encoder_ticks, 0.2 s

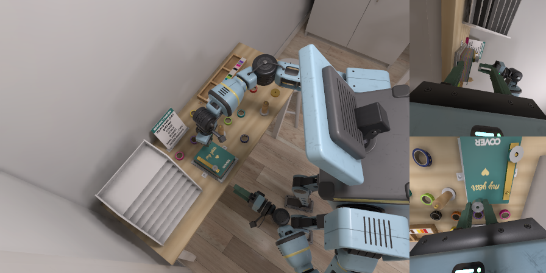R joints 116 18 -97 73 -88 83 -110, 590 -100 116, 0 0 -100, 28 96 0, 25. L joints 27 37 -53 123 113 35 -1, 436 88 70, 91 -42 1, 0 2 100, 60. Torso joints 413. Base. Camera 417 404 1224, 16 -42 -89, -98 -18 -9
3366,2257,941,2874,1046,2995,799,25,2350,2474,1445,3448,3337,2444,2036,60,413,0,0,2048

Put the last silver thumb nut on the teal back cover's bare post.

3349,2196,942,2788,1042,2989,661,15,2350,2474,1445,3448,3337,2444,2037,60,413,0,0,2048
